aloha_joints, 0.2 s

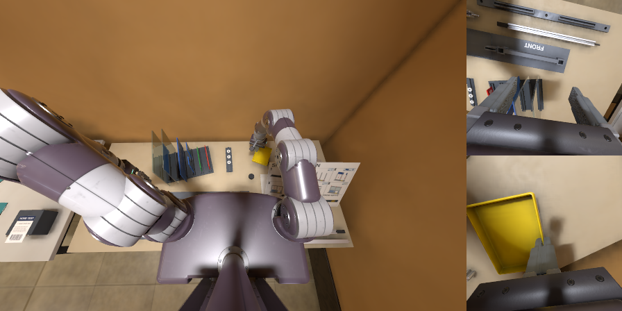R joints -5 75 18 61 0 27 26, 524 -152 771, 0 0 -100, 37 93 0, 2. L joints 54 -6 38 120 -3 30 -50, 204 394 1050, -4 -1 -100, -2 100 -1, 94. Torso joints 798. Base. Head 0 62. Camera 7 1 1655, 47 0 -88, 0 -100 0
[0.936, -0.101, 0.656, 2.094, -0.058, 0.524, -0.868, 1.00, -0.079, 1.307, 0.309, 1.056, -0.003, 0.469, 0.459, 0.02, 0.798, 0.000, 0.000, 0.000, -0.001, 1.081]

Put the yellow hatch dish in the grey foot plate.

[0.937, -0.102, 0.656, 2.094, -0.058, 0.524, -0.869, 1.00, -0.086, 1.214, 0.325, 1.127, -0.003, 0.476, 0.496, 0.00, 0.798, 0.000, 0.000, 0.000, 0.001, 1.079]
